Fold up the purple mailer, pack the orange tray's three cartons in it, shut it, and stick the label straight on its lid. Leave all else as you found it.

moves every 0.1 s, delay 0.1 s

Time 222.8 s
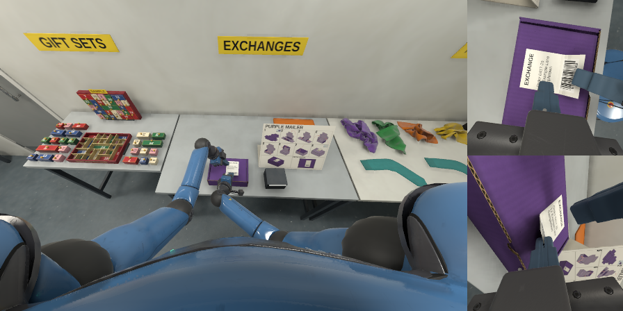C556 R497704352525557578503419558000e541648256 L492699364547588507495511401000e452639282

L512527499
L505518499
L500508500500500500500
hold
hold
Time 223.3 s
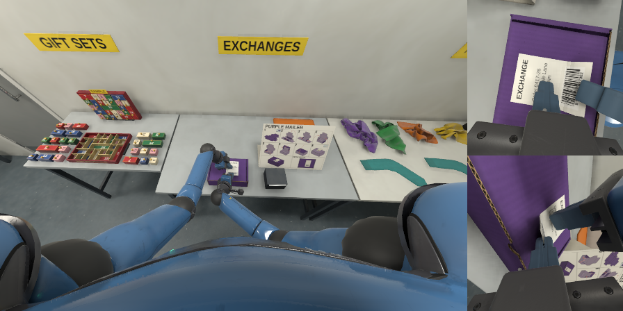C556 R497704352524558578503419559000e541648257 L495706365547588507495510401000e453637284

R500499500500500500515
R500498500
R500497501
hold
R500497498
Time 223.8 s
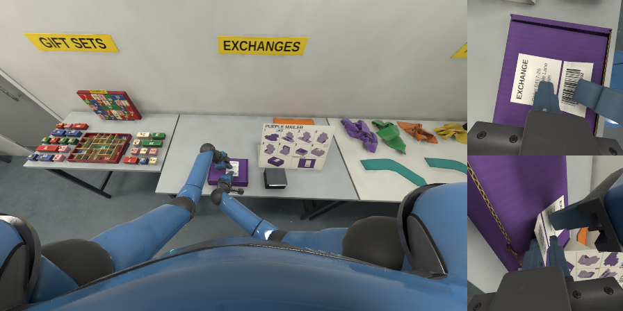C556 R497703352524558578503419559015e541648257 L495706365547588507495510401000e453637284

R500491490
R499485486 L499503500
R496487502 L500496501
R494495522 L500489506
R492507520 L500491521
